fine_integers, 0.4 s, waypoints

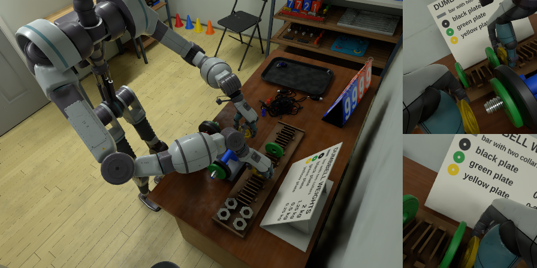R 771 81 62, 1 14 -99, 100 -2 0, 51, tips 21 8 154, 21 104 155, 8 54 93. L 611 238 91, 0 -14 -99, -100 0 0, 44, tips 22 -14 153, 22 -100 155, 9 -56 78. Base. Camera 990 -549 1090, -42 50 -75, 82 56 -9
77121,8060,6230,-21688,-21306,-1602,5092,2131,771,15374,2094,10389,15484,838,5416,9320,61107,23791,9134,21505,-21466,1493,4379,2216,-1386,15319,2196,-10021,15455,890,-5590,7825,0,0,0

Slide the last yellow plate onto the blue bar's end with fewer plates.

77088,8060,6242,-21687,-21307,-1603,4627,2134,1428,15374,2093,10659,15488,817,5419,9350,61093,23791,9225,21506,-21467,1495,2828,2600,-5592,14414,2728,-5926,14450,887,-5592,7815,2,6,1
